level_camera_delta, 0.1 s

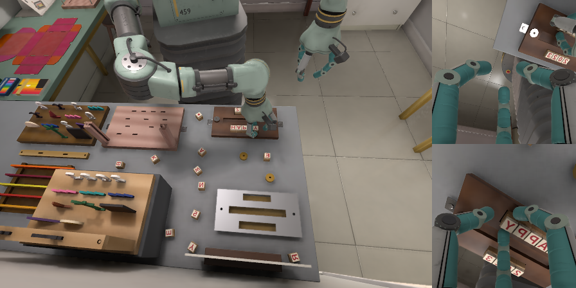R 107 607 400, 16 99 -1, -98 16 9, 30, tips 0 -24 146, 20 11 146, -20 11 146. L 241 439 481, 0 100 0, -71 0 -71, 39, tips 0 27 146, 24 -14 147, -24 -14 147. Base. Camera 640, -6 87 49, 100 7 0

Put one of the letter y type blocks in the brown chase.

R501488500500500500508t500497500i503503501m497503501 L500500500500500500501t500500500i500500500m500500500 B500500500
